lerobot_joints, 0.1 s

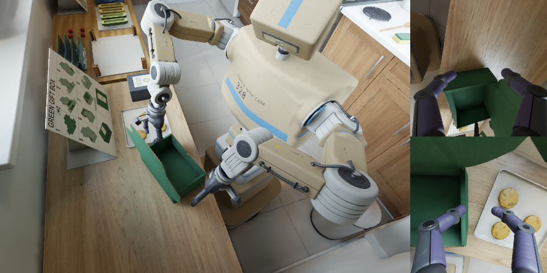R joints 117 13 -115 99 -68 6 -101, 460 -157 843, 24 -3 -97, 7 -100 5, 42, tips 0 -30 146, 0 29 146. L joints 120 29 -107 117 -69 1 5, 426 174 879, 30 -11 -95, 95 13 28, 76, tips 0 47 146, 0 -46 147. Torso joints 382. Base. Camera 616 365 1608, -37 -44 -82, -83 56 7
{"right_j1.pos": 117.5, "right_j2.pos": 13.4, "right_j3.pos": -115.0, "right_j4.pos": 98.6, "right_j5.pos": -68.2, "right_j6.pos": 5.6, "right_j7.pos": -100.6, "right_grip.pos": 34, "right_thumb_x.pos": 0.0, "right_thumb_y.pos": -29.5, "right_thumb_z.pos": 146.0, "right_index_x.pos": 0.0, "right_index_y.pos": 29.4, "right_index_z.pos": 146.2, "left_j1.pos": 119.9, "left_j2.pos": 29.2, "left_j3.pos": -106.7, "left_j4.pos": 117.2, "left_j5.pos": -69.0, "left_j6.pos": 1.5, "left_j7.pos": 5.0, "left_grip.pos": 61, "left_thumb_x.pos": 0.0, "left_thumb_y.pos": 46.8, "left_thumb_z.pos": 145.9, "left_index_x.pos": 0.0, "left_index_y.pos": -46.2, "left_index_z.pos": 146.5, "t1.pos": 381.9, "forward.pos": 0.0, "left.pos": 0.0, "turn_left.pos": 0.0}

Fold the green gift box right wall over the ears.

{"right_j1.pos": 115.8, "right_j2.pos": 13.1, "right_j3.pos": -115.7, "right_j4.pos": 98.3, "right_j5.pos": -67.4, "right_j6.pos": 4.0, "right_j7.pos": -100.7, "right_grip.pos": 33, "right_thumb_x.pos": 0.0, "right_thumb_y.pos": -29.2, "right_thumb_z.pos": 146.1, "right_index_x.pos": 0.0, "right_index_y.pos": 29.5, "right_index_z.pos": 146.1, "left_j1.pos": 119.9, "left_j2.pos": 29.1, "left_j3.pos": -106.7, "left_j4.pos": 117.0, "left_j5.pos": -69.0, "left_j6.pos": 1.5, "left_j7.pos": 4.9, "left_grip.pos": 61, "left_thumb_x.pos": 0.0, "left_thumb_y.pos": 46.3, "left_thumb_z.pos": 145.9, "left_index_x.pos": 0.0, "left_index_y.pos": -46.3, "left_index_z.pos": 146.5, "t1.pos": 381.8, "forward.pos": 0.0, "left.pos": 0.0, "turn_left.pos": 0.0}
